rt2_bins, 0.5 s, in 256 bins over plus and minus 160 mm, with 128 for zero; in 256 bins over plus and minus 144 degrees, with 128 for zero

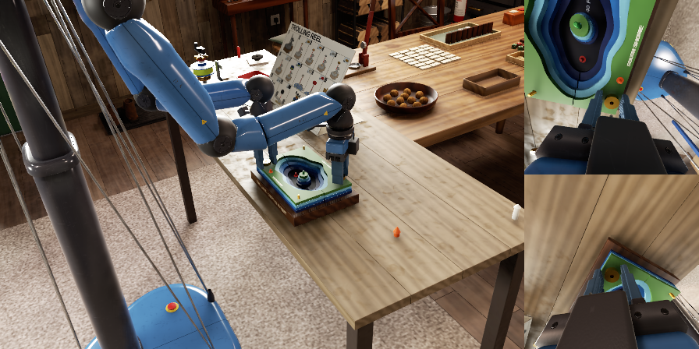R 553 -245 80, 0 0 -100, -76 -65 0, 33. L 417 -71 78, 0 0 -100, -100 -6 0, 33. Base. Camera -68 -1200 830, 32 78 -54, 90 -43 -8

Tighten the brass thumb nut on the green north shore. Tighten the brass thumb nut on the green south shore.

0 128 128 128 128 128 181 164 128 128 128 128 128 181 166 128 128 128
